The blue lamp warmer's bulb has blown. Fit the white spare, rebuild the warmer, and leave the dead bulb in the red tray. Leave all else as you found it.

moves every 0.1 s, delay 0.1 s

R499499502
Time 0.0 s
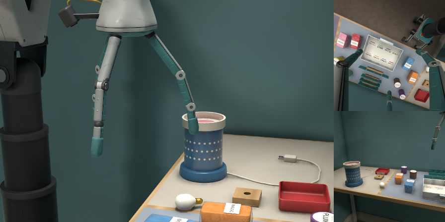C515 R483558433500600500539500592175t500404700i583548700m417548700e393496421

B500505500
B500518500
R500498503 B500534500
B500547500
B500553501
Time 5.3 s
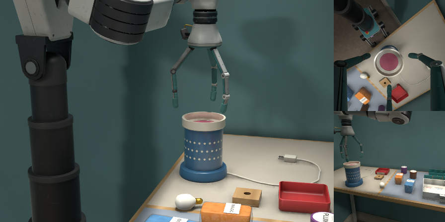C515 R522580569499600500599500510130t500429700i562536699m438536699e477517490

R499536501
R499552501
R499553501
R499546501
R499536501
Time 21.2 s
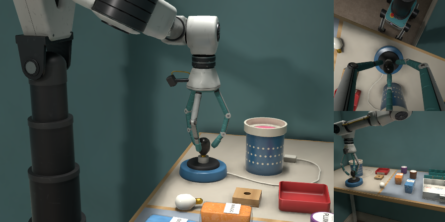C515 R522608569500600500552500586044t500472699i525514700m476514700e479513490

R499500501500566500500
R499500501500567500500e490522501
R499499501500567500500
R500499501500567500500
R499499502500566500500
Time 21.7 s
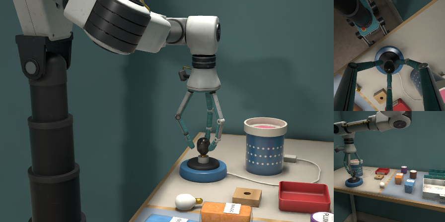C515 R522608568500600500600500505044t500472699i525514700m476514700e475522490

R499499502500566500500e488523504
R499499502500566500500
R500499501500566500500
R500499501499566500500e487524508
R500499501499563500500
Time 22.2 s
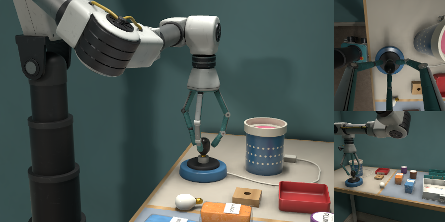C515 R522608568500600501560501420044t500472699i525514700m476514700e470532493

R500499502499545500500
hold
hold
hold
hold
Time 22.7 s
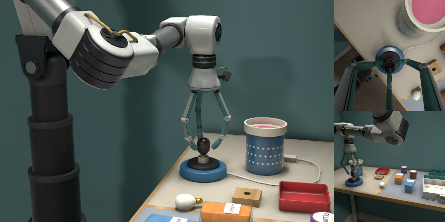C515 R522608568500600500515500401044t500472699i525514700m476514700e467539496

Rt500503500i497499500m503498500
R499499501t500505500i495498500m505497500
Rt500505500
R499499501500496500500t500505500i496497500m505497500
R499499501500478500500t500505500i496497500m505497500e505489493
R499499501500457500500t500505500i499500500m501499500
R500499501500441500500t500505500
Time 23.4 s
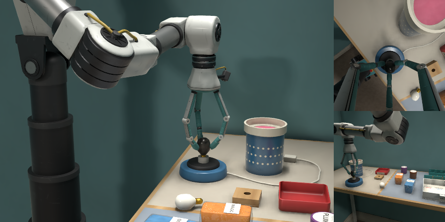C515 R521608568500600500522500402031t500479699i520512700m481511700e467538495

R500499502500435500500t500505498i493494497m509496497e513474490
R500499501500434500500t500509497i485489495m518492494
R500499501500434500500t500514494i480487492m524488491
R500499502500433500500t500514495i481488493m523489492
R500498502500433500500i481489493m523490492e511474494
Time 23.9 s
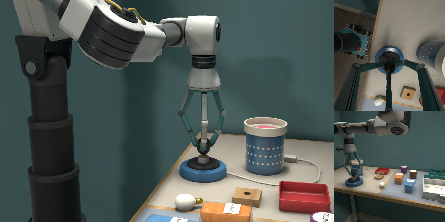C515 R521608568500600500594500466028t500481699i518511699m481509700e473526491

R500498502500433500500m523491492
R500498502500434501500
R500498503500434501500
R500498503500433501500e510476499
R500498503501433500500
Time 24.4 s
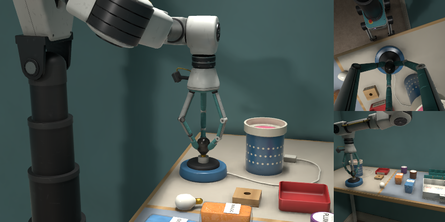C515 R522608568500600500581500559028t500481699i518511699m481509700e478516490

R499498503501433500500
R499498503500433500500
R499498504500433500500e510477502
R499498504500433500500
R498498504500434500500
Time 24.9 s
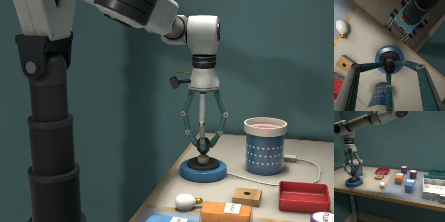C515 R522607568500600500505500600028t500481699i518510699m481509700e481509490

R498498503500434500500
R498498503500433500500i481491494m523492492
R498498503500433500500e507479504
R498498503500433500500
R498498503499433500500
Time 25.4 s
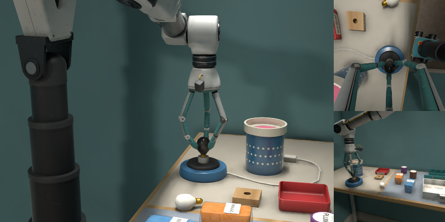C515 R522607568500600500420500560028t500480699i519510699m482509700e484500492

R497498503499433500500
R497498502500433500500
R498498502500434501500
R498498502500434500500i479492493e505483506
R498498502500437500500
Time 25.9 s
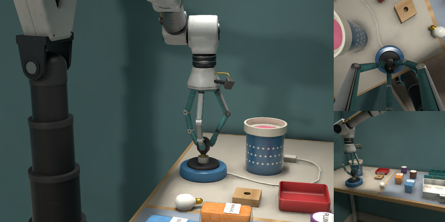C515 R522607568500600500406500467028t500481699i519510699m483509699e487493494

R498498501500455500500
R498498501500476500500
hold
hold
hold
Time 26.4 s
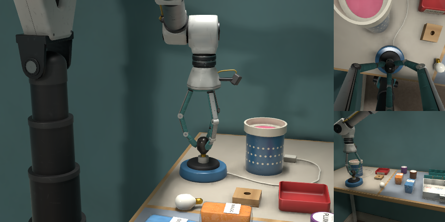C515 R522607568500600500440500420028t500481699i519511699m483510699e489488496

Rt500511497i484494495m516493494
R498498501500504500500t500504499i495498499m506498499
R498498501500522500500t500499500i501500500m499500500
R498499501500543500500t500499500i501501500m499501500
R499499501500559500500t500498500i501502500m498501500e496515495
R500499501500565500500t500498500i501502500m498501500
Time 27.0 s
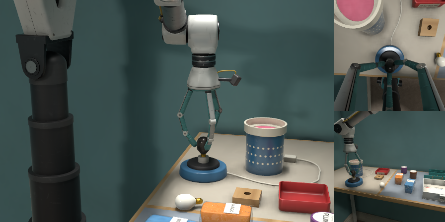C515 R521607568500600500425500433032t500479699i522511700m482510700e488490495

R500499501500567500500t500495500i503503500m494503500
R499499502500567500500t500494500i503502500
R499499501500567500500t500496500e495516496
R500499501500566500500m499501500
R500499501500566500500
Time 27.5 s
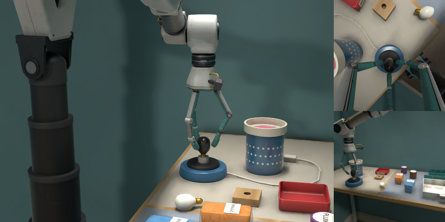C515 R521607568500600500403500524044t500472699i525514700m476514700e485497493

R500500501500566500500
R500500501500567500500
R499500501500567501500e494518498
R499499501500567500500
R500499502500567500500
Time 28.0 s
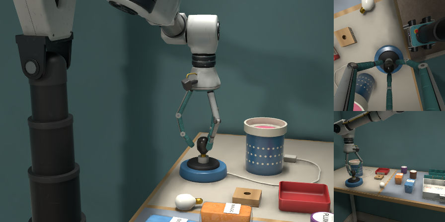C515 R521607568500600500466500594044t500472699i525514700m476514700e482505491

R499499502500566500500
R499499502500566500500
R500499501500566500500e491521499
R500499501500567500500
R500499501500567500500
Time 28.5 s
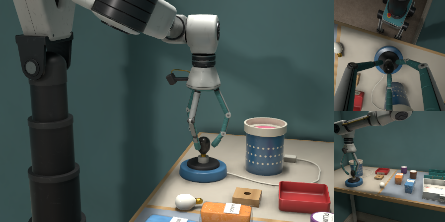C515 R521607569500600500559500581044t500472699i525514700m476514700e479514490

R499499501500567500500e490521500
R499500501500566500500
R499499501500566500500
R499499501500566500500e489522503
R500499501500567500500
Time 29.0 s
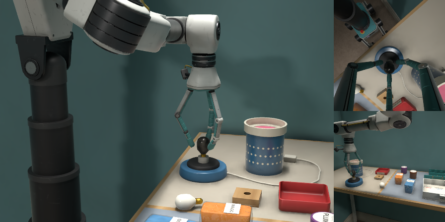C515 R521607569500600501600500496044t500472699i525514700m476514700e475523490

R500499501500567500500
R500500501500567500500e488524507
R499500502500566500500
R499499502499563500500
R499499502499545500500
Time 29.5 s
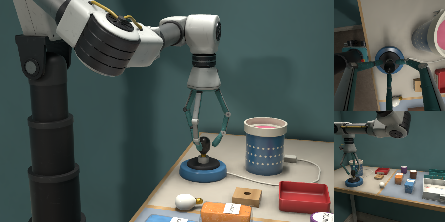C515 R522607568500600501552500415044t500472699i525514700m476514700e469533493

R499499501
hold
R499500501500501500500
R500499501
hold
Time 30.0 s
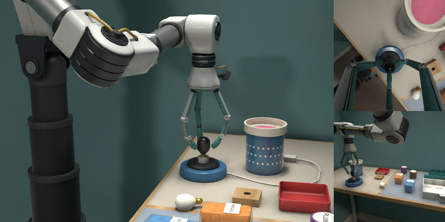C515 R521607568500600500515500401044t500472699i525514700m476514700e467538495

Rt500502501i497498500m503498500
Rt500504501i495497500m505497500
Rt500505500i495497500
Rt500506500i495497500m505497500
R499499501500496500500t500506500i494497500m505497500
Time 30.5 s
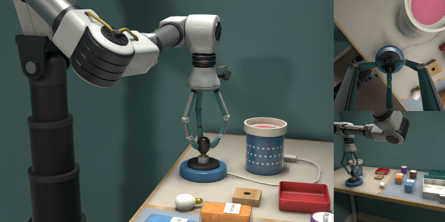C515 R522607568500600500515500401034t500476700i521511700m480511700e467538495

R499499502500478500500t500505500i499500500m501500500e506489494
R499499502500457500500t500502499i496498499m503498499
R499499501500441500500t500507497i489493496m511494496
R500499501500435500500t500512496i482488493m519490493e512474490
R500499501500433500500t500515495i479486491m523489491
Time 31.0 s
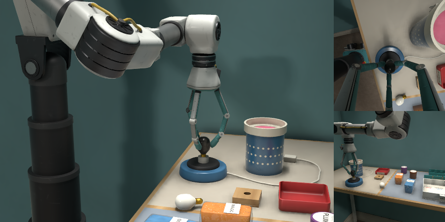C515 R522607568500600500560500420029t500481699i518512700m481510700e470533493

R500498502500433500500m523490492
R499498502500433500500e512474494
R500498502500434500500i481486492m522491492
R500498502500434500500
R500498502500433500500
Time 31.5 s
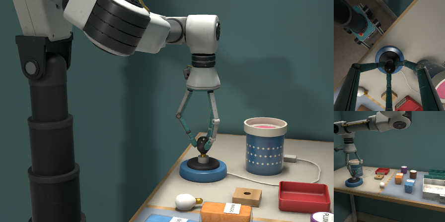C515 R521607568500600500600500506028t500481699i518511699m481509699e475522490

R500498503500433500500m523492492e510476498
R500498503500433500500
R500498503500433500500
R499498503500433501500
R499498503500433501500e509478502
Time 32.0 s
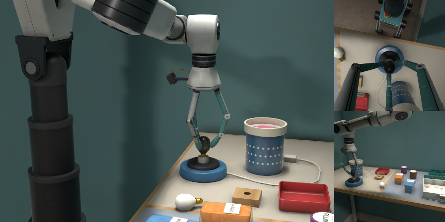C515 R522607568500600500551500586028t500481699i518510699m482509699e479513490

R499498503500434500500
R499498503500433500500
R498498503500433500500
R498498503500433501500e508479504
R498498503500433500500m522493493
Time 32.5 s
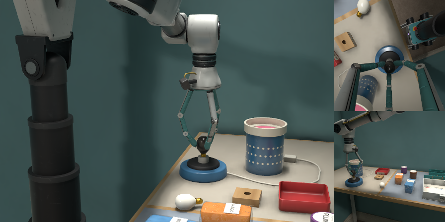C515 R522607568500600500456500590028t500481699i518510699m482509699e483504491

R498498503500434500500
R498498503500433500500
R498498503500433500500
R498498502500433501500e506480505
R498498502500433500500i479489493
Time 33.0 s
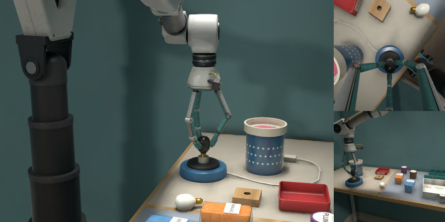C515 R522607568500600500401500514028t500481699i520509699m483510699e486497493

R498498501500433500500
R498498501500433500500
R498498501500437500500i478490492m519491493
R498498501500455500500
hold
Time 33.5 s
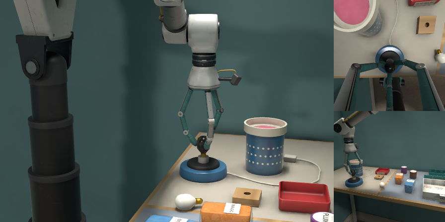C515 R522606568500600500432500427028t500481699i520510700m483510699e488489495

hold
R499498501
hold
Rt500511497i483492494m515493495
Rt500504499i494497499m505497499
R499498501499504500500t500499500i501500500m499500500
R499498501499523500500t500499500i501501500m499501500e499501498
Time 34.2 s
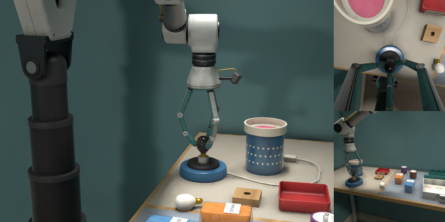C515 R522606568500600500441500419029t500480699i521510700m483511700e488488496

R499499501500546500500t500498500i501501500m499501500
R500499501500563500500t500498500i501502500m498501500
R500499501500569500500t500495500i504503500m495503500
R500499501500570500500t500494500i503503500m494503500
R500499502500570500500t500496500i502502499e494517494
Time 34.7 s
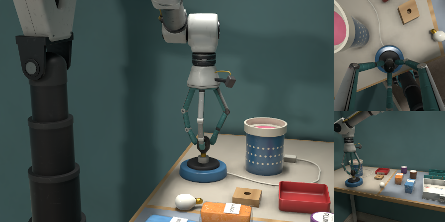C515 R522606568500600500402500478039t500475699i524512700m479513700e487492494

R499500501500571500500i500501499m498500500
R499500501499571500500
R500499501500571500500
R499499501500570500500e493518495
R500499501500570500500
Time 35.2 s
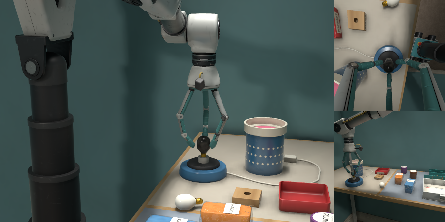C515 R522606568500600500432500573044t500472699i525514699m475514700e484500492

R500499501500570500500
R500500501500571500500i499500500
R500499501500571500500e492519497
R499499502500571500500
R499499502500571500500
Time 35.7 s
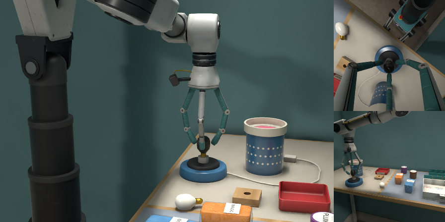C515 R522606568500600500528500596044t500472699i524514699m475514700e481509490

R500499501500571500500
R500500501500570500500
R500500501500570500500e490522500
R499500501500570500500
R499499501500571500500
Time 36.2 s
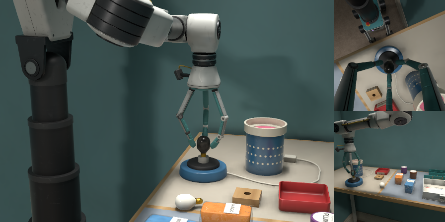C515 R522606568500600500599500514044t500472699i524514699m475514700e476520490

R500499501500567500500
R499499501500548500500e492515502
hold
hold
hold
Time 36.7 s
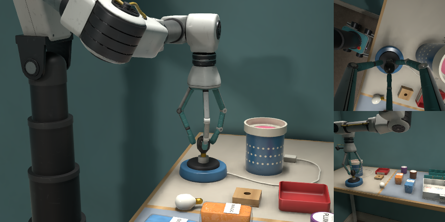C515 R522606568500600501588500453044t500472699i524514699m475514700e473526491

hold
Rt500502500i498499500m503498500
Rt500504500i496498500m505497500
Rt500504500i496498500m505497500
R500499501500496500500t500504500i496498500m505497500
R500499502500478500500t500504500i496498500m505497499
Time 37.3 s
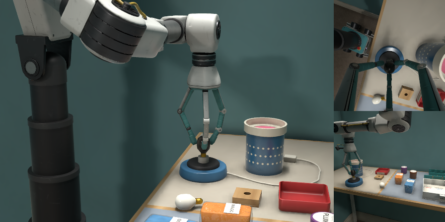C515 R522606568500600500588500453035t500476699i521512699m480511700e473526491

R500499502500457500500t500504500i496498500m501500499
R499498502500442500500t500499500i500499500m502500499
R500498502500436500500t500505498i494495497m511496497e511476497
R499498501499435500500t500510497i488492496m517492495
R500498502500434500500i488492496m517492495
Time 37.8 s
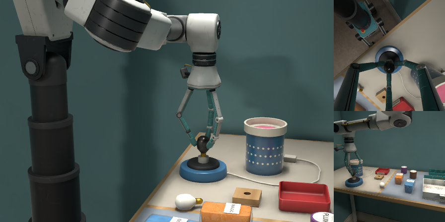C515 R522606568500600500598500519030t500478699i518511699m480510700e476521490

R499498502500434500500t500510497i488493496
R499498502500434500500e509476499
R499497502500434500500t500511497i487493496m516492495
R500497502500434500500t500510497i488493496m515493495
R500497502500434500500
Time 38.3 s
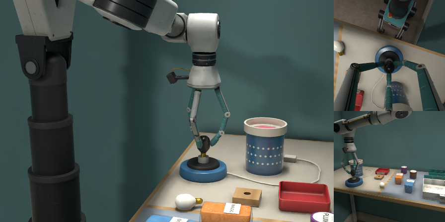C515 R522606568500600500540500592029t500479699i518510699m481509700e480511490

R500497502500435500500t500511497i486492495m517492494
R500497502500435500500t500513496i484492494m519491493e508479503
R500497502500434500500t500515496i482491494m521489493
R499497502500434500500m520490493
R499497502500434500500m519489493
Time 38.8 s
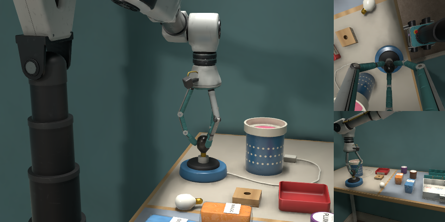C515 R522606568499600500447500585028t500479699i518510699m482509699e483502491

R499497501500434499500i481491493e506480503
R499498501500434500500
R500498501500434500500
R500498501500438500500
R499499501500456500500
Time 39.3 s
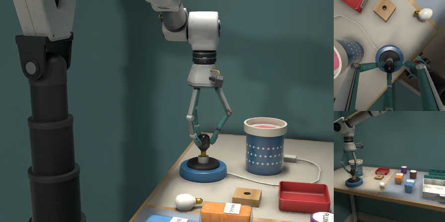C515 R522605569500600500400500505028t500480699i518510699m482510699e486494493

hold
R499499501500492500500
Rt500509498i487494496m513491496
hold
Rm513491495
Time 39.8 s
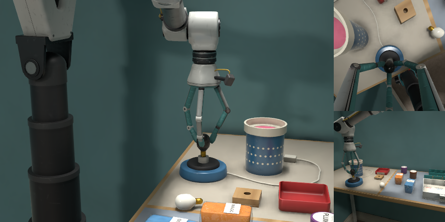C515 R522605568500600500403500475029t500479699i518510699m482510700e487492494

R500498501m514491495
R501489500500501499500
R504481497499502499500
R514482487499504496500
R525491477499507493500e493490487
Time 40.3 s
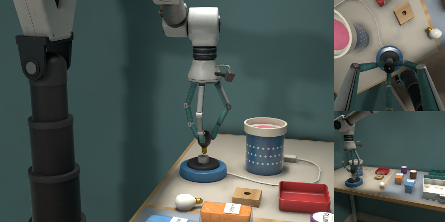C515 R523601568501600500403501476029t500479699i518510699m481510700e487490493

R535500467499510491500e491498485
R541504462498512489500e489501483
R544504459498513488500e489506484
R544505459499513488500e489508485
R544505459500513487500e488508484
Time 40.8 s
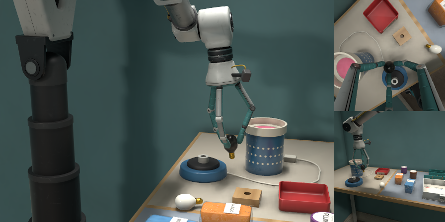C515 R539601552514599497401514491029t500479699i518510699m481510700e483489487

R543505459500513487500e488511485
R544505459500512487500e489511487
R544504459501512487500
R544505459501512487500
R542505461502512487500
